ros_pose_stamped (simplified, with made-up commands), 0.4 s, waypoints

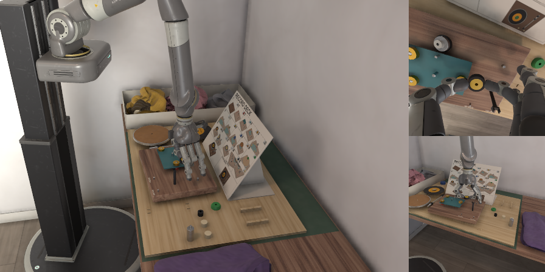R 488 -115 107, 0 0 -100, 56 -83 0, 30, tips 0 -29 158, 30 95 176, 0 25 160, -30 95 176. Base. Camera 602 -1379 959, -3 87 -50, 100 5 3
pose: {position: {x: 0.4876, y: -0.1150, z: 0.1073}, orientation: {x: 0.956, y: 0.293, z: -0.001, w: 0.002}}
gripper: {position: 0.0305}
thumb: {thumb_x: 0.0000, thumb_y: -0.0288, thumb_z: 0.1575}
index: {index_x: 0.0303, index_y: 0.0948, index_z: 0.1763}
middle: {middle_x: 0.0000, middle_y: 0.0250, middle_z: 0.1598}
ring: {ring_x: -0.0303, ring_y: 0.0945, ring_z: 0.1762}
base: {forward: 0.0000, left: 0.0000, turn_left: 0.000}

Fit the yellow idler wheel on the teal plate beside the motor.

pose: {position: {x: 0.4769, y: -0.0392, z: 0.1067}, orientation: {x: 0.887, y: 0.463, z: -0.003, w: 0.001}}
gripper: {position: 0.0157}
thumb: {thumb_x: 0.0000, thumb_y: -0.0247, thumb_z: 0.1565}
index: {index_x: 0.0303, index_y: 0.0949, index_z: 0.1760}
middle: {middle_x: 0.0000, middle_y: 0.0170, middle_z: 0.1567}
ring: {ring_x: -0.0303, ring_y: 0.0943, ring_z: 0.1764}
base: {forward: 0.0001, left: 0.0000, turn_left: 0.000}
